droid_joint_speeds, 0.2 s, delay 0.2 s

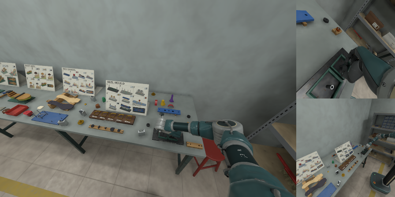R joints 62 34 -101 83 -134 96 -28, 508 -233 37, 3 -5 -100, 0 -100 5, 3, tips 17 33 106, 19 57 108, 6 44 67, -10 41 59, -22 41 54. Torso joints 825. Base. Camera 138 -10 755, 75 -5 -66, -7 -100 0

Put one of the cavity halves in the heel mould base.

[0.17, 0.03, 0.08, 0.44, -0.01, 0.28, 0.23, 0.88, 0.000, 0.006, -0.002, 0.000, 0.000, 0.000, 0.000, 0.002, 0.009, 0.003, -0.005, 0.006, 0.002, -0.005, 0.006, 0.000, 0.000, 0.000, 0.00]
